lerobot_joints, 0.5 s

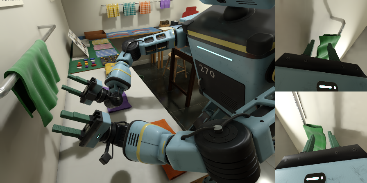R joints 106 22 -115 77 -51 -89 40, 698 -148 1080, 76 -3 65, 65 -3 -76, 44. L joints 104 12 -113 70 -50 -87 41, 703 73 1078, 77 -1 64, -64 3 77, 44. Torso joints 425. Base. Camera 585 399 1349, -25 -79 -56, -94 33 -5
{"right_j1.pos": 105.8, "right_j2.pos": 22.0, "right_j3.pos": -114.8, "right_j4.pos": 77.3, "right_j5.pos": -51.0, "right_j6.pos": -89.1, "right_j7.pos": 40.4, "right_grip.pos": 40, "left_j1.pos": 104.3, "left_j2.pos": 12.4, "left_j3.pos": -113.4, "left_j4.pos": 70.0, "left_j5.pos": -49.8, "left_j6.pos": -87.0, "left_j7.pos": 41.4, "left_grip.pos": 40, "t1.pos": 425.0, "forward.pos": 0.0, "left.pos": 0.0, "turn_left.pos": 0.0}

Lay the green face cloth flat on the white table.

{"right_j1.pos": 106.8, "right_j2.pos": 20.5, "right_j3.pos": -113.3, "right_j4.pos": 72.7, "right_j5.pos": -50.1, "right_j6.pos": -84.9, "right_j7.pos": 42.5, "right_grip.pos": 40, "left_j1.pos": 105.9, "left_j2.pos": 10.8, "left_j3.pos": -113.3, "left_j4.pos": 65.3, "left_j5.pos": -48.3, "left_j6.pos": -83.5, "left_j7.pos": 43.9, "left_grip.pos": 40, "t1.pos": 425.8, "forward.pos": 0.0, "left.pos": -0.1, "turn_left.pos": 0.0}
